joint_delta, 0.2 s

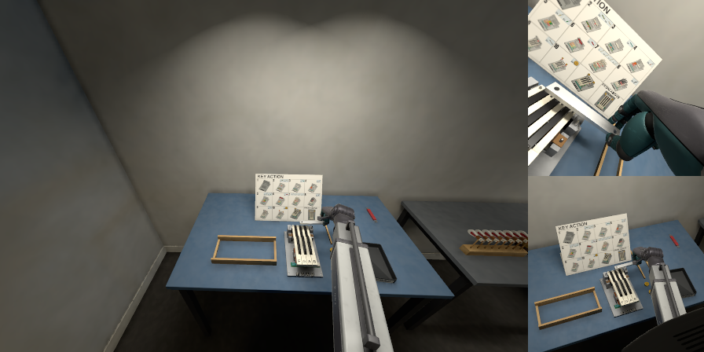R joints 15 86 68 13 -46 -21, 702 -131 141, 7 -1 -100, 100 -1 7, 11, tips 15 35 121, 25 61 123, 7 62 122, -8 28 65, -17 31 57. Torso joints 693. Base. Camera 43 173 872, 83 2 -56, 3 -100 0

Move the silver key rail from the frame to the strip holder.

R551502519541486434489t508542471i494475490m497475486r500500499l500500500 B500500500
